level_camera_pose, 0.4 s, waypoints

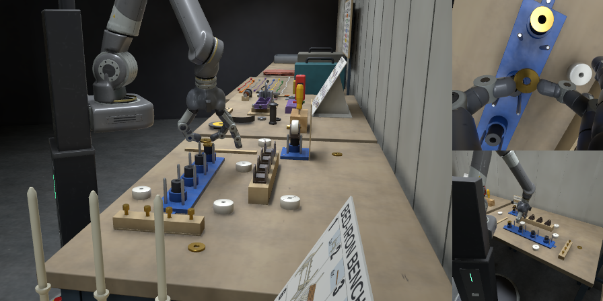R -62 340 1384, -2 97 24, 99 -2 16, 26, tips 0 -27 158, 30 95 176, 0 22 160, -30 95 176. Base. Camera 443, 0 26 97, 100 1 0
R484585596498597524599498516026t500500500i500500500m500500500r500500500 B500500500

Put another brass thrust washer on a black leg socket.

R480589589498597526600500507012t500506497m500491496
